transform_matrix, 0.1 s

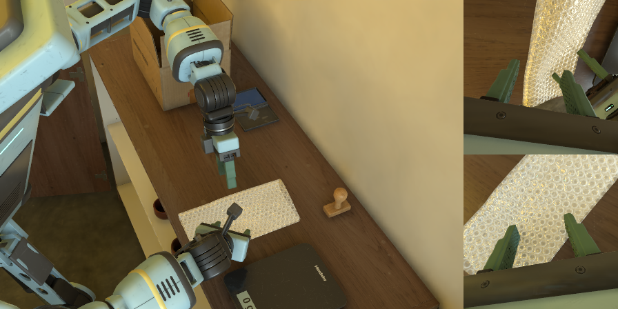R 482 252 821, -3 77 -63, 100 4 0, 60. L 436 342 896, 23 -24 -94, 59 -74 33, 55. Camera 699 -421 1840, -21 64 -73, 94 34 2
right matrix: -0.024 0.999 -0.027 0.482 0.631 0.036 0.775 0.252 0.775 0.001 -0.632 0.821; gripper: 0.060
left matrix: 0.776 0.585 0.234 0.436 0.630 -0.739 -0.240 0.342 0.032 0.334 -0.942 0.896; gripper: 0.055

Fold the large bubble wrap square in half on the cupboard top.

right matrix: -0.025 0.999 -0.026 0.482 0.638 0.036 0.769 0.252 0.769 0.003 -0.639 0.818
left matrix: 0.863 0.450 0.230 0.436 0.498 -0.833 -0.239 0.336 0.084 0.321 -0.943 0.895
